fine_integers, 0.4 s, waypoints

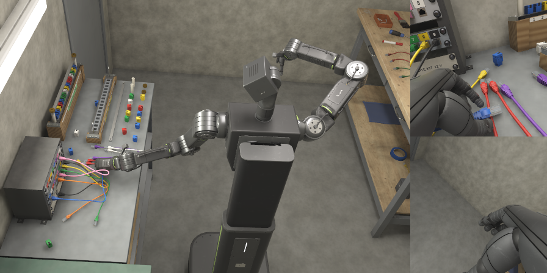R 545 -160 353, 0 0 -100, 100 0 0, 81, tips 13 -10 103, 18 89 104, 3 90 105, -11 90 102, -24 88 86. L 168 671 19, 48 23 -85, 15 -97 -18, 11, tips 12 -23 104, 13 -55 106, 5 -37 63, -8 -34 56, -17 -33 50. Base. Camera -1159 343 1588, 70 -7 -71, -2 -100 8
54482,-15973,35346,-22222,-22193,30,8060,1253,-1035,10329,1775,8899,10427,330,8962,10528,-1055,8990,10218,-2367,8784,8576,16763,67074,1897,-28283,-1438,-7581,1073,1239,-2264,10414,1284,-5532,10551,521,-3663,6253,-808,-3370,5566,-1747,-3255,5031,0,0,0

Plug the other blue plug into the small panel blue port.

54484,-15970,35346,-22230,-22202,50,8060,1252,-1034,10329,1776,8898,10428,330,8961,10528,-1056,8989,10218,-2367,8783,8577,16856,67117,1736,-28279,-1437,-7572,525,1239,-2664,10414,1284,-4932,10551,516,-3658,6256,-815,-3378,5509,-1769,-3299,4991,6,-12,-3
